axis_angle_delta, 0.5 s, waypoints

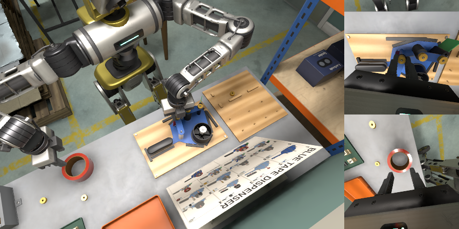R 264 -406 1005, 0 0 -100, -96 29 0, 44. L 364 10 937, -1 -1 -100, 37 93 -1, 20. Base. Camera 653 -209 1659, -38 26 -89, 61 79 -3

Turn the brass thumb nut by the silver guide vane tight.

right position: 0.0 0.1 -0.1; rotation: 0.11 -0.54 0.83 0.6
left position: 0.0 0.0 0.0; rotation: 0.00 -0.01 -1.00 60.5; gripper: 0.0
base: 0.0 0.0 0.0
